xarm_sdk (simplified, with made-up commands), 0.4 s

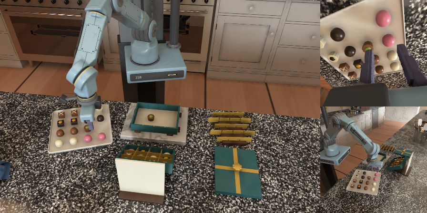R 618 -249 83, 0 0 -100, 100 -4 0, 36. Base. Camera 1369 -103 761, -75 11 -65, 14 99 0
arm.set_servo_cartesian([618.3, -248.7, 82.7, -179.9, 0.1, 87.9])
arm.set_gripper_position(423)
base.move(0.0, 0.0, 0.0)

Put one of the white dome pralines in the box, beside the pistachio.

arm.set_servo_cartesian([632.7, -321.4, 57.1, -179.8, 0.0, 93.3])
base.move(0.0, -0.2, 0.0)
